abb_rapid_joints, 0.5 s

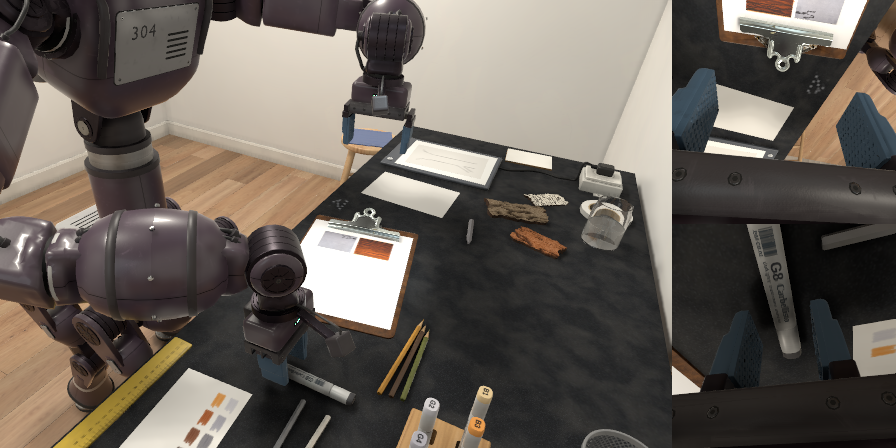R joints 54 56 -44 92 -118 82 -140, 666 -299 25, 7 1 -100, 0 -100 -1, 40. L joints 92 47 -65 101 -95 94 -8, 635 65 226, 0 0 -100, -99 -15 0, 94. Torso joints 172. Camera 897 -666 530, -35 77 -54, 89 44 6
T_ROB_R: MoveAbsJ [54.4,56.2,-44.2,91.5,-117.8,81.6,-140.3], vmax, fine, tool0;
T_ROB_R: g_MoveTo 40.0;
T_ROB_L: MoveAbsJ [92.0,47.0,-64.6,100.9,-95.3,93.8,-8.5], vmax, fine, tool0;
T_ROB_L: g_MoveTo 94.0;
Set_torso [171.7];

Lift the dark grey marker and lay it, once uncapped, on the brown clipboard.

T_ROB_R: MoveAbsJ [53.6,55.1,-43.9,90.0,-119.0,80.6,-141.3], vmax, fine, tool0;
T_ROB_R: g_MoveTo 0.0;
